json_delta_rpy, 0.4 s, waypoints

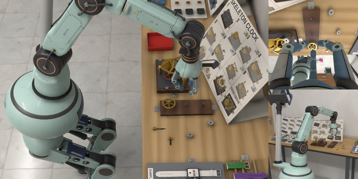R 473 -177 130, 0 0 -100, -54 -84 0, 29, tips 0 -23 147, 20 12 146, -19 11 146. Base. Camera 302 -1231 1315, -2 66 -75, 100 -2 -4

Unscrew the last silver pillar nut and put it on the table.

{"arm": {"position": {"x": 0.4, "y": 89.5, "z": -12.8}, "rotation": {"roll": 0.2, "pitch": -0.2, "yaw": -39.1}, "index": {"index_x": 0.1, "index_y": 0.0, "index_z": 0.0}, "middle": {"middle_x": -0.1, "middle_y": 0.1, "middle_z": 0.0}}, "base": {"forward": 0.1, "left": 0.1, "turn_left": 0.0}}
